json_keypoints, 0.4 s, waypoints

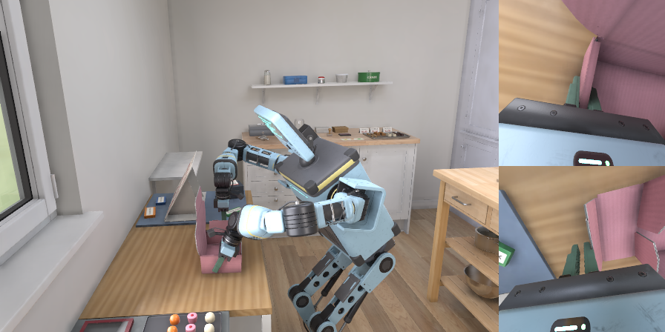R 457 -215 853, 1 1 -100, 27 96 2, 10. L 574 112 822, 45 -14 -88, -29 -96 0, 9. Base. Camera 821 1338 1567, -29 -92 -27, -95 31 -3
{"right": {"points": [455.1, -216.8, 972.8, 452.5, -229.6, 852.6, 460.6, -201.1, 853.1]}, "left": {"points": [519.7, 128.4, 927.8, 569.8, 98.1, 822.1, 578.2, 126.3, 822.0]}, "base": [0.0, 0.0, 0.000]}

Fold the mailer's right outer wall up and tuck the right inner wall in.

{"right": {"points": [447.6, -235.3, 964.6, 455.8, -211.9, 846.2, 463.8, -184.4, 856.1]}, "left": {"points": [519.3, 127.9, 918.3, 570.4, 97.9, 813.0, 578.4, 124.9, 813.0]}, "base": [0.1, 0.0, 0.000]}
